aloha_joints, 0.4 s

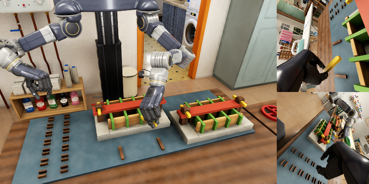R joints 76 76 -67 86 110 -92 -81, 450 -337 186, 24 2 -97, 3 100 3, 9, tips 15 30 124, 15 64 126, 6 44 74, -10 40 66, -21 40 59. L joints 22 66 -65 75 49 -63 -23, 643 59 119, 35 22 -91, -52 86 1, 0, tips 15 -36 124, 16 -58 126, 7 -45 64, -10 -42 57, -22 -41 52. Torso joints 577. Base. Camera 1119 -144 596, -80 23 -55, 28 96 1
[0.382, 1.148, -1.136, 1.305, 0.856, -1.104, -0.400, 0.00, 0.015, -0.036, 0.124, 0.016, -0.058, 0.126, 0.007, -0.045, 0.064, -0.010, -0.042, 0.057, -0.022, -0.041, 0.052, 1.326, 1.318, -1.171, 1.509, 1.918, -1.601, -1.411, 0.10, 0.015, 0.030, 0.124, 0.015, 0.064, 0.126, 0.006, 0.044, 0.074, -0.010, 0.040, 0.066, -0.021, 0.040, 0.059, 0.577, 0.000, 0.000, 0.000]

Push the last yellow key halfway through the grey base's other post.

[0.570, 1.106, -1.100, 1.391, 1.153, -1.155, -0.853, 0.00, 0.017, -0.051, 0.119, 0.019, -0.042, 0.120, 0.007, -0.045, 0.063, -0.010, -0.043, 0.056, -0.021, -0.041, 0.052, 1.326, 1.318, -1.172, 1.509, 1.918, -1.601, -1.412, 0.10, 0.015, 0.029, 0.124, 0.015, 0.064, 0.125, 0.006, 0.044, 0.074, -0.010, 0.040, 0.066, -0.021, 0.040, 0.059, 0.577, 0.000, 0.000, 0.000]
